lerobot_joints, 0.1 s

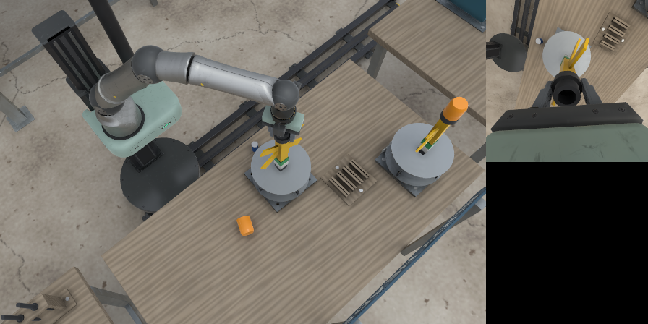R joints -29 36 5 62 -3 82 95, 562 328 1070, 0 0 -100, 87 49 0, 53. Torso joints 470. Base. Camera 958 -67 2178, -34 21 -92, 64 76 -7
{"j1.pos": -29.4, "j2.pos": 36.1, "j3.pos": 5.1, "j4.pos": 62.0, "j5.pos": -3.1, "j6.pos": 81.9, "j7.pos": 94.8, "grip.pos": 48, "t1.pos": 469.8, "forward.pos": 0.0, "left.pos": 0.0, "turn_left.pos": 0.0}

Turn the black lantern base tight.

{"j1.pos": -32.6, "j2.pos": 36.0, "j3.pos": -0.3, "j4.pos": 61.9, "j5.pos": 0.0, "j6.pos": 81.9, "j7.pos": 119.1, "grip.pos": 45, "t1.pos": 469.8, "forward.pos": 0.0, "left.pos": 0.0, "turn_left.pos": 0.0}
